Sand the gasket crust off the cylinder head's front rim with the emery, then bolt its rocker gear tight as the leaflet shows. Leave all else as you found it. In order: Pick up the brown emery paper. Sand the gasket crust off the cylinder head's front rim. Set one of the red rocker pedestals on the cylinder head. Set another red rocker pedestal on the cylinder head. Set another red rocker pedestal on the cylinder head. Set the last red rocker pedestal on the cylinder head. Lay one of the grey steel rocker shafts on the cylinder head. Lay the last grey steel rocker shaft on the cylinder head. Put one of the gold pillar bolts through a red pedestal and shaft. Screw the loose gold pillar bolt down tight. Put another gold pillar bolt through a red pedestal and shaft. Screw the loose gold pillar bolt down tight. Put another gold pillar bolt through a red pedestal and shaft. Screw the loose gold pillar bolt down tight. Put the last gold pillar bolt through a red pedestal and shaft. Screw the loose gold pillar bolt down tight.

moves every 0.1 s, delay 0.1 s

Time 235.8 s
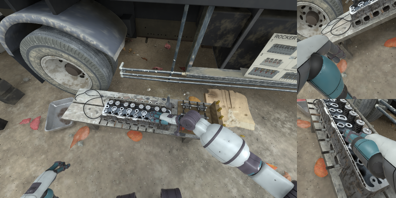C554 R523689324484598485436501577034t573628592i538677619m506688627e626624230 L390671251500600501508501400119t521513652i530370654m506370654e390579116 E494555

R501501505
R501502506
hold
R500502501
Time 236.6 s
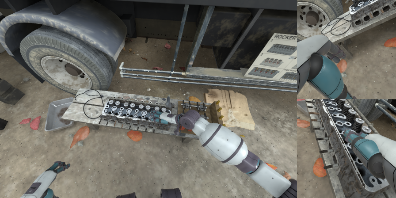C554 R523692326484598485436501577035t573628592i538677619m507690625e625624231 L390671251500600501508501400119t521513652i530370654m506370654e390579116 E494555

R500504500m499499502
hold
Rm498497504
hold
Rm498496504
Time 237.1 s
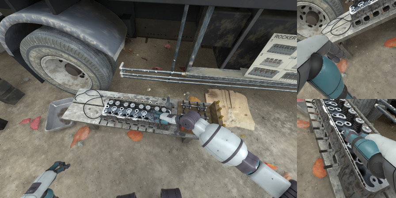C554 R523692326483598486436500577036t573628592i538677619m507691624e625625230 L390671251500600501508501400119t521513652i530370654m506370654e390579116 E494555

Rm498496505
Rm498496505
hold
R501502499
Rm498495505
R501502498
R500502497
R500502495m498495505
R500503495
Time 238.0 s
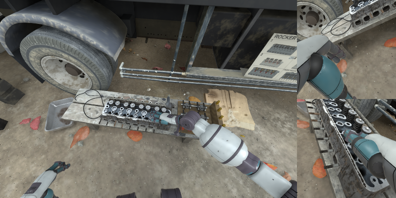C554 R523692325483598487436499577035t573628592i538677619m506690625e625625230 L390671251500600501508501400119t521513652i530370654m506370654e390579116 E494555

R500503496m499496505
Rm500496505
hold
R500502499
Rm501495505
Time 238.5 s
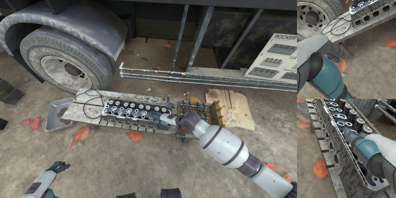C554 R523692324483598487436499577035t573628592i538677619m506689626e626625229 L390671251500600501508501400119t521513652i530370654m506370654e390579116 E494555

hold
R500504499
hold
R500504499
R500504499
R500504499m500496505
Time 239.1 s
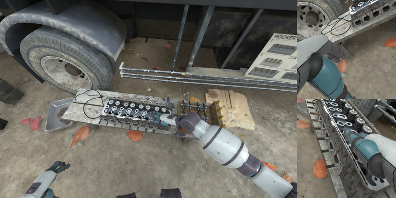C554 R523692324483598487436499577035t573628592i538677619m506689626e625625229 L390671251500600501508501400119t521513652i530370654m506370654e390579116 E494555

hold
R500505499
Rm500496505
hold
hold
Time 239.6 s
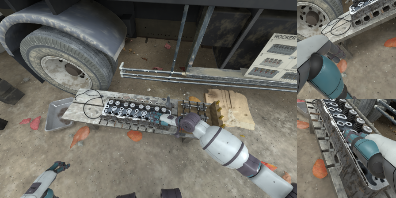C554 R523693324482598488436498577035t573628592i538677619m507690625e626625228 L390671251500600501508501400119t521513652i530370654m506370654e390579117 E494555

Rm500495506
hold
R500505499
hold
Rm499497504
Rm499495505
R499503499m499494506
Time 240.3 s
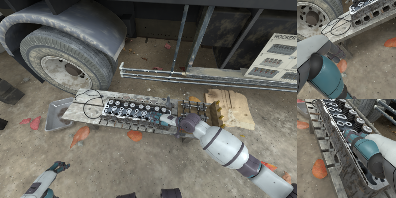C554 R523693324482598488436497577035t573628592i538677619m507690625e626625228 L390671251500600501508501400119t521513652i530370654m506370654e390579117 E494555

R499501499m499494505
hold
hold
R500502498
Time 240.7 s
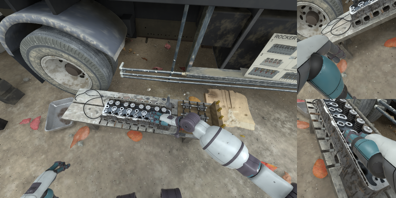C554 R523693324482598487436498577035t573628592i538677619m506689625e626625228 L390671251500600501508501400119t521513652i530370654m506370654e390579116 E494555

R500502495
R499502493m500495506
R499502492m501495506
R499502491
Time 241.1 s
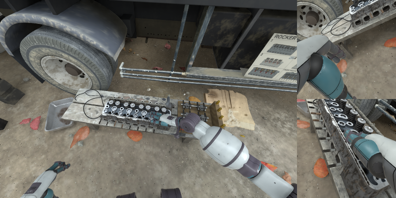C554 R522692323483598487436499577035t573628592i538677619m503690624e626625228 L390671251500600501508501400119t521513652i530370654m506370654e390579116 E494555

R499503490m504494508
R498503489m505493509
R498503490m504492509
R499503491m502494507
